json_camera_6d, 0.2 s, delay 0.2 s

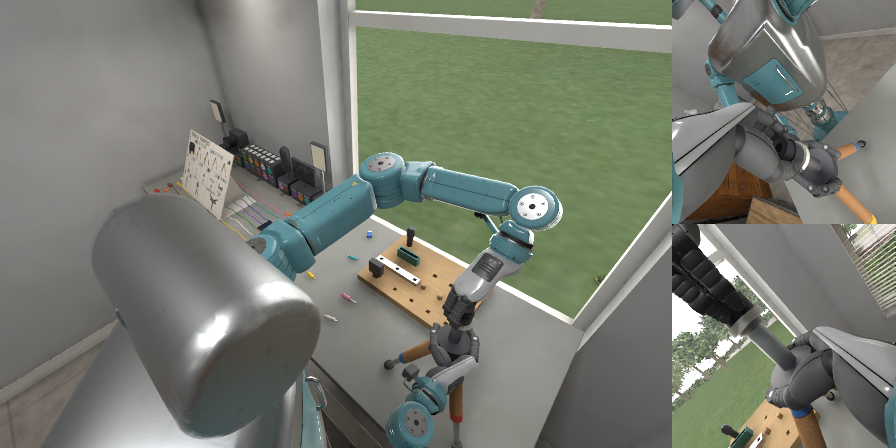R 248 229 680, 9 -58 81, 100 3 -9, 35, tips 16 21 123, 24 74 124, 7 68 124. L 240 163 587, 7 76 64, 79 -43 43, 32, tips 16 -24 124, 24 -70 125, 7 -71 125. Base. Camera 863, -6 -76 -65
{"right": {"position": [0.248, 0.229, 0.680], "rotation": [-0.029, -0.814, -0.580, 0.995, 0.030, -0.092], "gripper": 0.035, "thumb": [0.016, 0.021, 0.123], "index": [0.024, 0.074, 0.124], "middle": [0.007, 0.068, 0.124]}, "left": {"position": [0.240, 0.163, 0.587], "rotation": [-0.609, -0.479, 0.633, 0.791, -0.433, 0.433], "gripper": 0.032, "thumb": [0.016, -0.024, 0.124], "index": [0.024, -0.070, 0.125], "middle": [0.007, -0.071, 0.125]}, "base": [0.000, 0.000, 0.000]}

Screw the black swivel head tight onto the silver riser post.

{"right": {"position": [0.248, 0.229, 0.680], "rotation": [-0.036, -0.814, -0.580, 0.995, 0.025, -0.097], "gripper": 0.021, "thumb": [0.015, 0.035, 0.121], "index": [0.023, 0.065, 0.123], "middle": [0.006, 0.063, 0.122]}, "left": {"position": [0.241, 0.165, 0.587], "rotation": [0.242, -0.642, 0.727, 0.968, 0.108, -0.228], "gripper": 0.017, "thumb": [0.014, -0.032, 0.122], "index": [0.023, -0.066, 0.124], "middle": [0.007, -0.067, 0.124]}, "base": [0.000, 0.000, 0.000]}
